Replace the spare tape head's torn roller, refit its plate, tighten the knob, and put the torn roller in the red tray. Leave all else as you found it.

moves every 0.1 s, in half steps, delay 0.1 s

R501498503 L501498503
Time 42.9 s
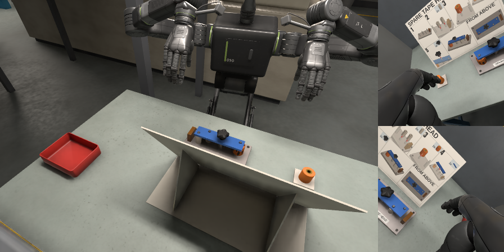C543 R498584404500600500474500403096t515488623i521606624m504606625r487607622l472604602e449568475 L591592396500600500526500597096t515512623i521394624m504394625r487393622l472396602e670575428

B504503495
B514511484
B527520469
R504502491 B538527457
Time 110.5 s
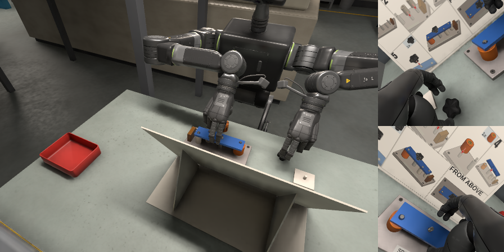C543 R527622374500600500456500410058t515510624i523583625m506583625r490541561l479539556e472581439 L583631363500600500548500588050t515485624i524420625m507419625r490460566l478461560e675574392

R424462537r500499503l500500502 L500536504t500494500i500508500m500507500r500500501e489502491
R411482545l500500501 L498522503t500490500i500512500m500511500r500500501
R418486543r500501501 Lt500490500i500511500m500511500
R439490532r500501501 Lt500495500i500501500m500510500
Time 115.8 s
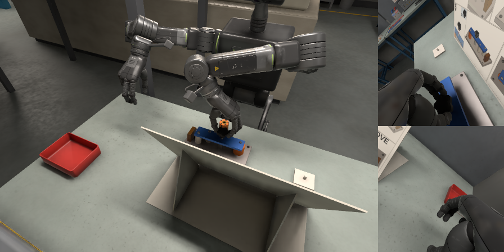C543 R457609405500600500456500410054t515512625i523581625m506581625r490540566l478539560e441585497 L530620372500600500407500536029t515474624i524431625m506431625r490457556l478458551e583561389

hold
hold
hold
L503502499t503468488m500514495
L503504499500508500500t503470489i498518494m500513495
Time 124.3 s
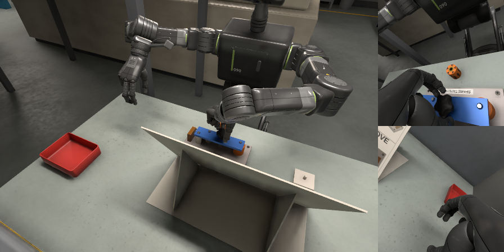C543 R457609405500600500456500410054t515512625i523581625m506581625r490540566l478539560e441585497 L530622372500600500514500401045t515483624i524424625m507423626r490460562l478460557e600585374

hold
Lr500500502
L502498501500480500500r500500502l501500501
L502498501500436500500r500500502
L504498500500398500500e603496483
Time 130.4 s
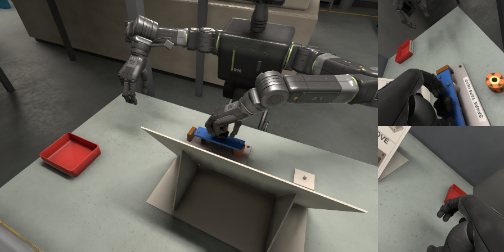C543 R457609405500600500456500410054t515512625i523581625m506581625r490540566l478539560e441586498 L530622373501600500598499482045t515483624i524424625m506424625r490458560l478460555e629577372

L502498501499414502500
L502496501499416502500r500500502
L502498501500416500500r500500502l501500501
L503498502500410500500e457462515
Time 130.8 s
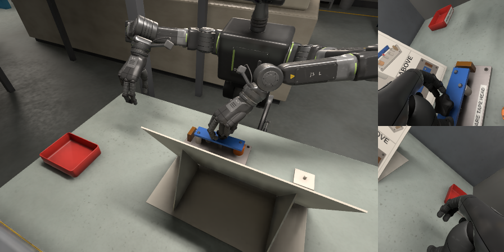C543 R457609405500600500456500410054t515512625i523581625m506581625r490540566l478539560e441585497 L530622373500600500591500541044t515483624i524424625m506424625r490461564l478461559e631561378

L502498501500398500500r500499501e437476509
L502498501500390500500
L500494500500384500500
L502496501498382499500e390472531
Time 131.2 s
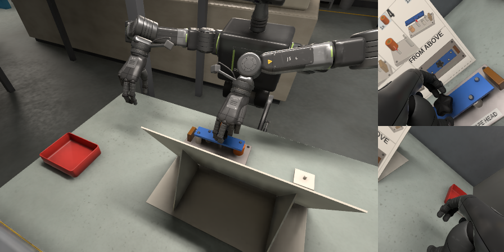C543 R457609405500600500456500410054t515512625i523581625m506581625r490540566l478539560e441585497 L530622372500600501531499595044t515483624i524424625m506424625r490460566l479461559e615553382

L502498504498380499500
L503498502501382498500e393498534
L503500502501380498500e400508533
L503500502501402498500t500495500i500505500m500505500e420510529
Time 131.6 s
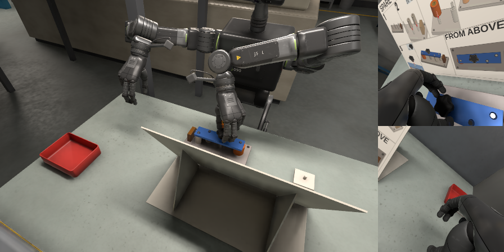C543 R457609405500600500456500410054t515512625i523581625m506581625r490540566l478539560e441585497 L530622372499600500460500592044t515483624i524424625m506424625r490460566l479461559e599551387

L502498504501444498500t500490500i500511500m500510500
Lt500489500i500511500m500511500
L505498503500496500500t500492499i499504499m500503499
Lt502477493i498509497m500508496r500500497l500500498
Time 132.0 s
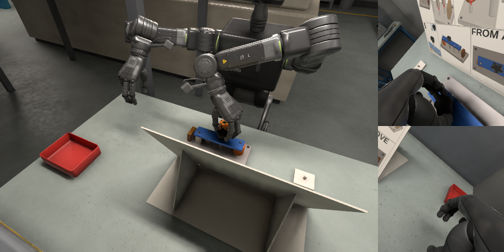C543 R457609405500600500456500410054t515512625i523581625m506581625r490540566l478539560e441585497 L530622372500600500431500572032t515478625i524431626m506431626r490460566l479461559e589552391

Lt504463485i497516494m500514493
Lt504462484i497519494m499517493r500500497l501500497
L504498500500522500500t504461483i497522493m499520492r500500497
L503498499500564500500r500500497l501500498
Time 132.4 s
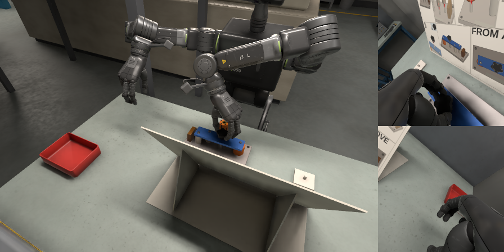C543 R457609405500600500456500410054t515512625i523581625m506581625r490540566l478539560e441585497 L530622373500600500431500572029t515474624i523430625m505431625r490460562l479461557e588552391

L504498500502602501500t504462484m500519493r500500497l500500498e575482479
L504498500502616501500t503464485i498521493m501517493r500500497l500500498
L503498499500618500500t503467487i499519494m501516494l500500498e600502469
L502498501500618500500t501469489i499518495m500514495r500499498l500499498
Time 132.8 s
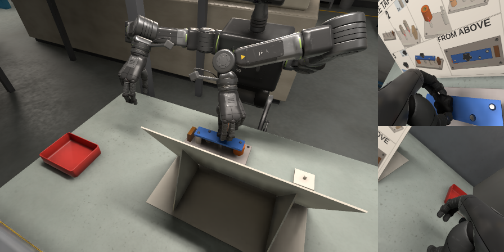C543 R457609405500600500456500410054t515512625i523581625m506581625r490540566l478539560e441585497 L530622373500600501494499600028t516475624i523431625m506432625r491460559l479460554e601549387

L502498501500618500500t501471489i498516495m500513495l500499498e606528468
L502498501501614503500t501472491i497515496m500513495r499499499
L502498501501606503500t501474491m500512495r499499499l500499499
L502498501501598503500i498514496l500499499e564552477
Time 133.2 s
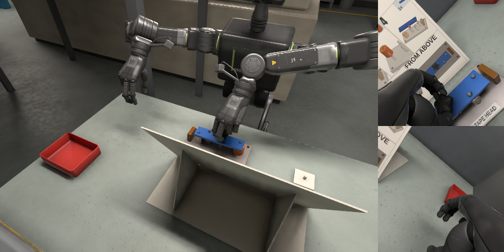C543 R457609405500600500456500410054t515512625i523581625m506581625r490540566l478539560e441586497 L531622373501600500575499567029t515475624i524431625m506431625r490459557l479459552e626558379

L502498501499588502500r500499499
L501498503499586502500t502470490i498517496m500514495r500498499
L502498501500584500500t502468488i498518495m500515494
L502498501500584500500
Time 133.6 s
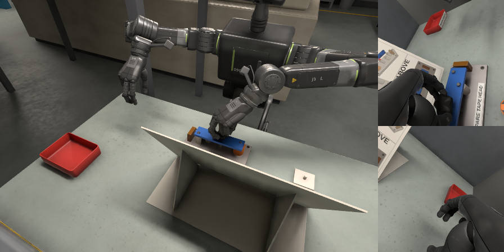C543 R457609405500600500456500410054t515512625i523581625m506581625r490540566l478539560e441585497 L530622373500600500598500519029t515475624i524431625m506432625r490457556l478458551e632565376

L502498501500590500500i498517495
L502498501500596500500t503469489i498516495m499514495
L501498503500604500500
L502498504500612500500t503470489e410538492
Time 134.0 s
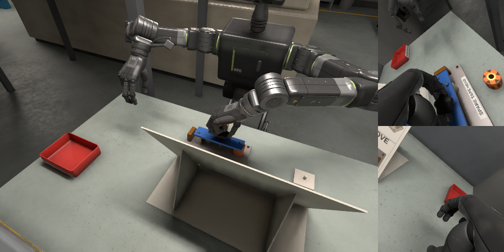C543 R457609405500600500456500410054t515512625i523581625m506581625r490540566l478539560e441585498 L530622372501600500585499448029t515475624i524431625m506432625r490457556l478458551e625582371

L502498504500618500500
L502498504500618500500
L502498504500602500500t502482495i499509497m500508497e393502519
L502498504500560500500t500497500i500501500m500501500
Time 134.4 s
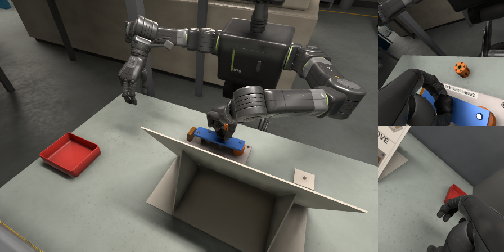C543 R457609405500600500456500410054t515512625i523581625m506581625r490540566l478539560e441585497 L530622372500600501530501405029t515476624i524432625m506432625r490457556l478458551e608586372

L503498502498506499500t499500500i500499500m500499500
L504498500497444498500t499500500i500498500m500498500
L504500500497402498500t499500499i500497500m500497500e596494483
L504500500500382500500t501501499i500497500m500497500
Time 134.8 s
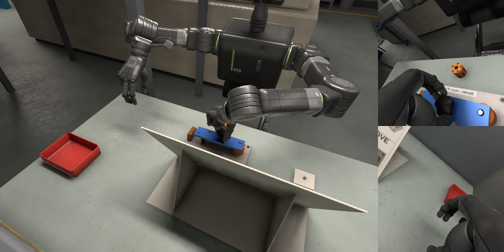C543 R457609405500600500456500410054t515512625i523581625m506581625r490540566l478539560e441585497 L530622373501600499548499412034t514479624i525429625m506430625r490457556l478458551e611585372

L504498500500384500500t501506500i500494500m500493500r500502502l500501501e605474499
L503496499499388502500t501505500i499495500r500503504l500501503
L502496501499394502500t501503500m500497500r500502506l500501503e570438516
L503498502499402502500l501501506
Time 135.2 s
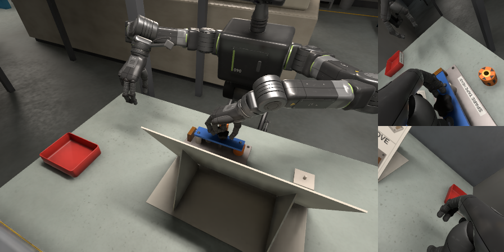C543 R457609405500600500456500410054t515512625i523581625m506581625r490540566l478539560e441586497 L530622373501600500593499463045t515483624i524424625m506423625r490459559l478460553e626581371

L503496502499410502500t500499500m501500500r500500503l501501504e524424525
L502496501499416502500r500500502l500500503
L502496501499416502500r500500502l500500502e486424529
L502500501500414500500r500500502
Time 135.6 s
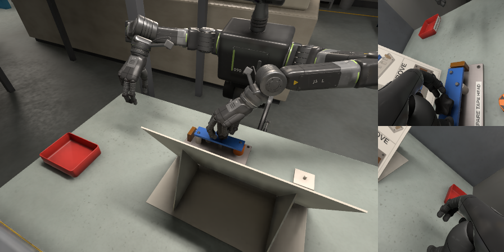C543 R457609405500600500456500410054t515512625i523581625m506581625r490540566l478539560e441585498 L530622373501600500597499525044t515483624i524424625m507424625r490460563l478460558e632566376

L502498501500408500500r500500502e458464514
L502496501500400500500e442482505
L502498501500390500500r500500501
L502496501498384499500
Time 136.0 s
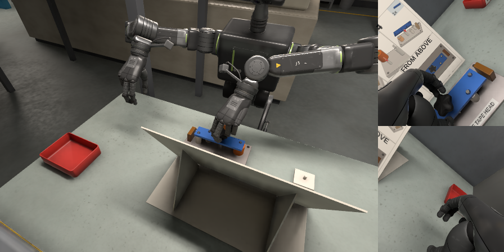C543 R457609405500600500456500410054t515512625i523581625m506581625r490540566l478539560e441586497 L531622373500600501561499579044t515483624i524424625m507423625r490460565l478461559e625557380

L502496501498380499500e387470532
L502498501498380499500
L503498502500380500500e393494534
L505500503501382498500e400504533
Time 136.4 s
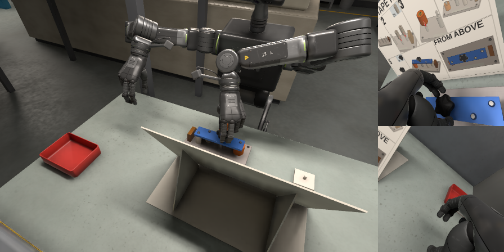C543 R457609405500600500456500410054t515512625i523581625m506581625r490540566l478539560e441586497 L530622372499600500481500598044t515483624i524424625m507423625r490460566l478461559e604551385

L505498503501400498500t500496500i500504500m500504500e420508529
L502500504501440498500t500490500i500510500m500510500
L502498501501494498500t500492500
L503498502501556498500t501492499i500503499m500503499r500500499e539486492
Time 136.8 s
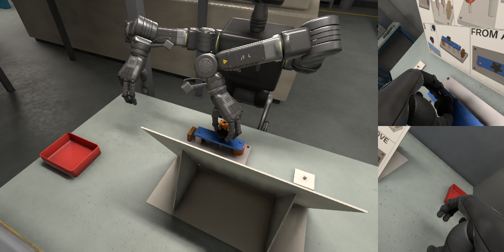C543 R457609405500600500456500410054t515512625i523581625m506581625r490540566l478539560e441585497 L530622372500600500433500574032t515478624i524430626m507431626r490460566l478461559e589552391

L504498500502598501500t502479494i499508497m499507496r500500497l501500498
L503498502502618501500t503464486i498515495m499514493e593488474
L504498500500618500500t503462484i498518494m499516493r500500497l501500497
L503498499499620502500t503461484i498521494m500518494r500500497e606514468
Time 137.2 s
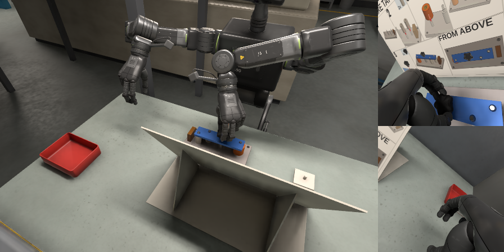C543 R457609405500600500456500410054t515512625i523581625m506581625r490540566l478539560e441585497 L531622373500600501491499600029t516475624i524430625m506431624r490460563l479460557e601550387

L503496499499618502500l500500498
L502498501501614503500r500500497l500500498
L502498501502608501500t503463484l500500498e583548475
L502498501502598501500t503466486i497519494m499516493r500499497l500499498
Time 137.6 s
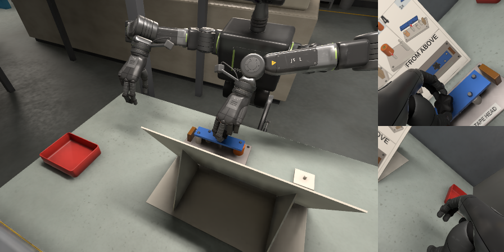C543 R457609405500600500456500410054t515512625i523581625m506581625r490540566l478539560e441585497 L531622373501600500567499574028t515474624i525430625m507431625r490460560l479460554e622555380

L502498501499588502500t503469488i497517495m499515494l500499498
L502498501501586503500t502471490i497516496m499514495r500499498l500499498
L501498503502584501500t502472490m499513495r500499498
L502498501500584500500i498515496l500499499
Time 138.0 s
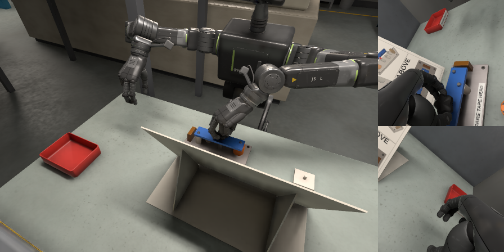C543 R457609405500600500456500410054t515512625i523581625m506581625r490540566l478539560e441586497 L531622372500600500598499521029t515475624i524430625m506431625r490459557l478459552e632566376

L503498502500590500500t502473490r499499499l500499499
L503498502500598500500t502473491m500512496r499498499
L503498502500604500500t503472490m500513495
L503498502499612502500t503471490i498516495e413538492
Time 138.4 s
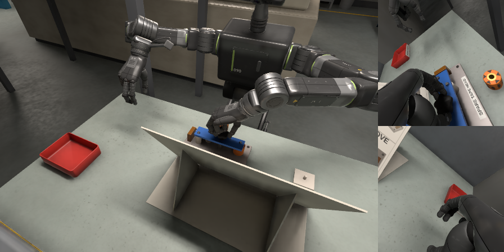C543 R457609405500600500456500410054t515512625i523581625m506581625r490540566l478539560e441586497 L531622372501600500591499458029t515475624i524430625m506431625r490457556l478458551e629579372

L503498502499616502500
L502498504500618500500
L502498504500604500500t502480494i499511497m500509497e391502518
L503498502500566500500t501495499i500502500m500502500
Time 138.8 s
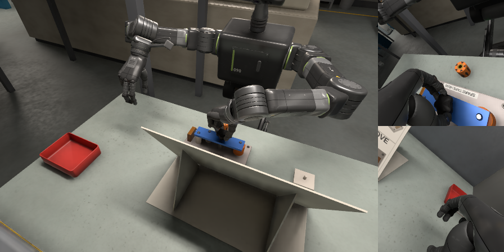C543 R457609405500600500456500410054t515512625i523581625m506581625r490540566l478539560e441585498 L530622372500600500532500405029t514475624i524431625m506431625r490457555l478458551e609586372

L505498503498512499500t500500499i500499500m500499500
L506498502498450499500t499500500i500498500m500498500
L504498500498404499500t500500499i500497500m500497500e593496484
L506498499500384500500t501500500i500496500m500497500
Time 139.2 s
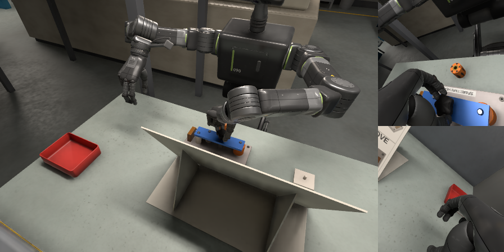C543 R457609405500600500456500410054t515512625i523581625m506581625r490540566l478539560e441585497 L530622373500600500546500411035t513478624i524429625m506429625r490457555l478458551e611585372

L504498500500382500500t502506500i500494500m500493500r500501502l500501501e608476498
L502498501500386500500t501506501i500496500m500494500r501504503l501503503
L502496501499392502500t501504500m500497500r500501505l500501504e569438515
L502498501499402502500r500501504l500501503
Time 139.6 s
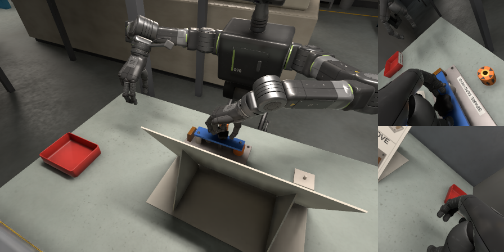C543 R457609405500600500456500410054t515512625i523581625m506581625r490540566l478539560e441585498 L531622373502600500592499462045t515483624i524424625m506423625r490460558l478460553e626581371

L502496501498410503500t500499500m500501500r500500506l500499504e530428524
L502498501499416502500l501501504
L503496502499416502500r500500504l501501504e492426528
L503498502499416502500
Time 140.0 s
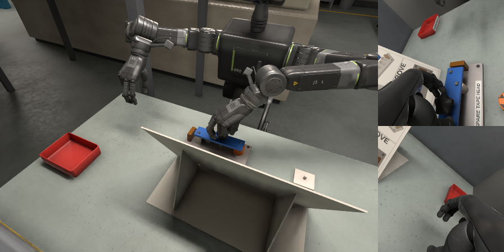C543 R457609405500600500456500410054t515512625i523581625m506581625r490540566l478539560e441586497 L531622372501600500597499524044t515483624i524424625m506423625r490460565l478461558e632567376

L502498501500412500500e460460515
L502498501500400500500e442480505
L501498503500390500500
L501498503500384500500
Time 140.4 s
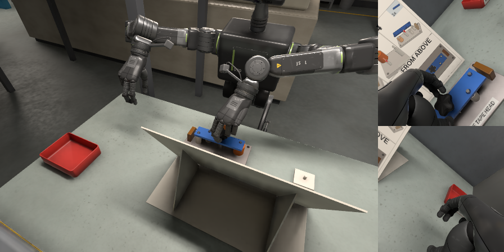C543 R457609405500600500456500410054t515512625i523581625m506581625r490540566l478539560e441585497 L531622373500600500562499579044t515483624i524424625m506423625r490460566l479461560e625557379

L500496500500382500500e391470530
L502498501498380499500
L503498502498382499500e393494534
L505500503501382498500e397504534
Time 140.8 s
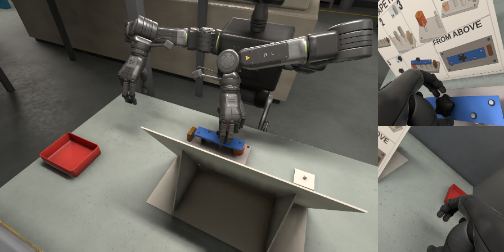C543 R457609405500600500456500410054t515512625i523581625m506581625r490540566l478539560e441585497 L530622372499600500484500599044t515483624i524424625m506423625r490460566l479461560e605552385

L503498502501394498500t500496500i500504500m500504500e413508532
L502498504501434498500t500491500i500510500m500509500
Lt500498500i500501500m500501500
L503498502502496501500t501487498i499506499m500505499r500500499l500500499
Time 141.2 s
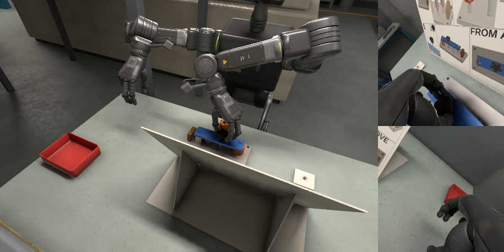C543 R457609405500600500456500410054t515512625i523581625m506581625r490540566l478539560e441586497 L530622372500600500431500572033t515478624i524430626m506429625r490460566l479461560e589553390

Lt502473492i498512497m499511496r500500497l501500497
Lt504460483i498519494m499519492
Lm499516493r500500497l501499497
L504496500500514500500t505460483i497521493m500518493r500500497l501500497
